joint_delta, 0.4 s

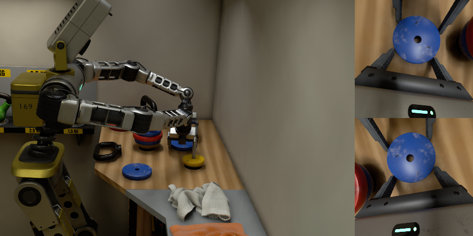R joints 77 -9 -96 44 -79 52 -36, 530 168 22, 7 51 -86, 99 -14 0, 100. L joints 83 42 -106 55 -49 70 -96, 543 259 25, -6 -51 -86, -99 13 0, 97. Torso joints 428. Base. Camera 330 -1621 813, 9 94 -34, 100 -7 6

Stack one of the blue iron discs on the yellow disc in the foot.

R572514549530540570482492 L587546515610494522622495 T501 B500500500
